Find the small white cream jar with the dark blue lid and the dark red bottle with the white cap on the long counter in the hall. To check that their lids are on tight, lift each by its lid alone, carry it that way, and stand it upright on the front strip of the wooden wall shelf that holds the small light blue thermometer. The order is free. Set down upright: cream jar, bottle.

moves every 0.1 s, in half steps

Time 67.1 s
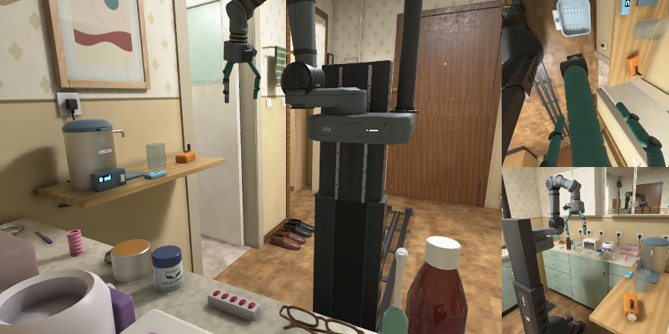C513 R485501552491596527401494489128e537417497

hold
R498504489
R496512471497502501496
R492520446493504502500
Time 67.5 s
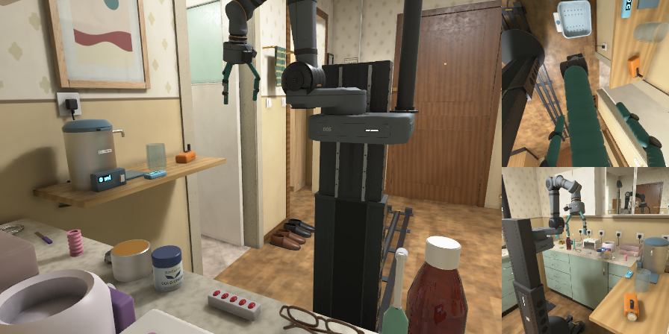C513 R485503548491596525401494490126e537417496

R487528425490506503493
R483532411490508505500
R482534404488508504496
R482536402488506504500
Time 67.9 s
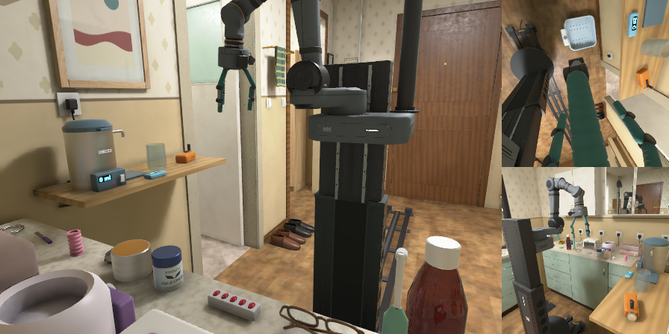C513 R481510528490598518401490496117e538417491

R482536402488506504496
R484536403488506504500
R482536402488508504496
R482536402488506504500
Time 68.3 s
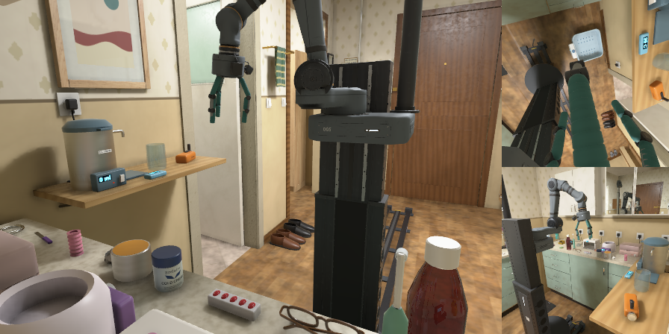C513 R478518507488599511401488503110e537418487

R482536402485506505497
R482534402485508505500
R482534402487508506496
R482536402487506506500
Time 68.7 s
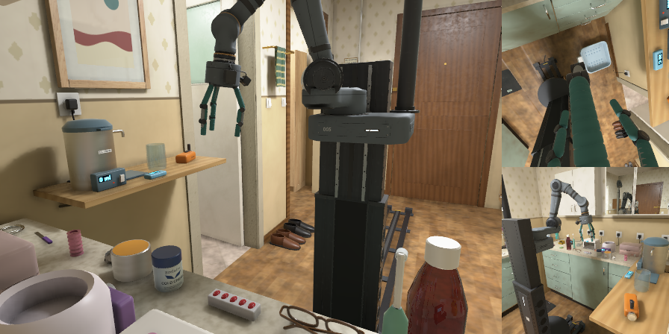C513 R474526485485599503402485510104e533419482

R482536402487506506496
R482536404485508505500
R482536402485508505495
R480534403485508505500
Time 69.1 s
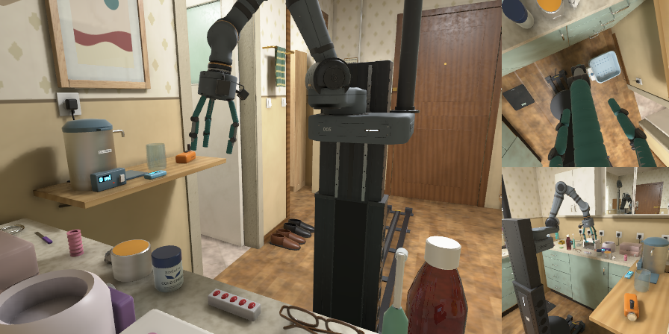C513 R471535463483598494403484518096e528422475

R480534403485508507493
R480536403482508508500
R480536403480510508493
R479536405480512508500
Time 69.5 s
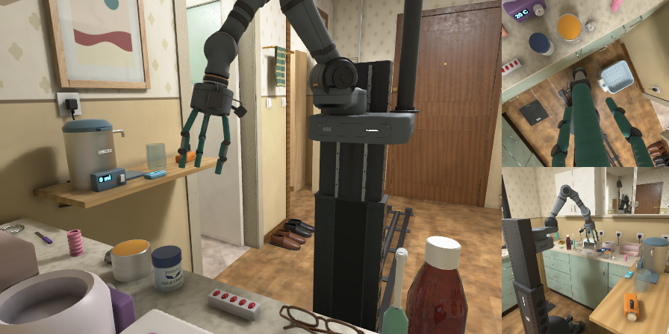C513 R467543442478596484406483528086e521427466

R478538403479512510500e482534455
R479538405485508505500e479538452
R480538408496502501500
R479540407501498496500
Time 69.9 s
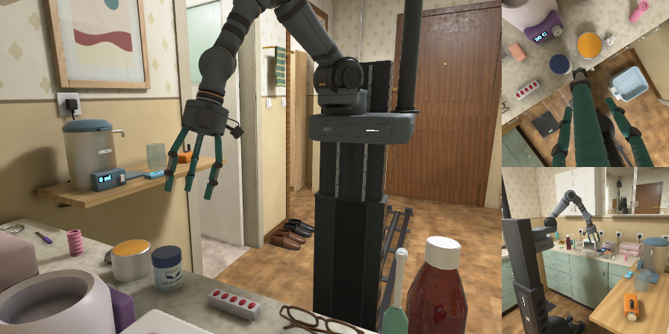C513 R463552421476595479407484533086e515436455

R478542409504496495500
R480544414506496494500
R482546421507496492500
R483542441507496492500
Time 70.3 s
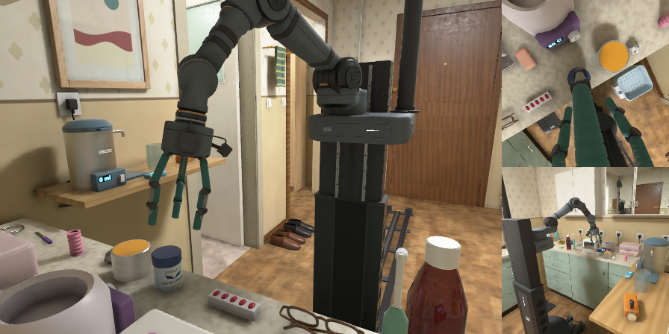C513 R460563402483597484405488530086e509450441

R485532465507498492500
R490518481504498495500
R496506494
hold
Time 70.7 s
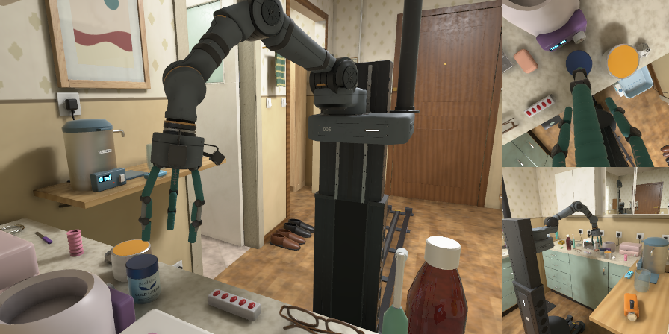C513 R459566399486598487405490529086e505457437

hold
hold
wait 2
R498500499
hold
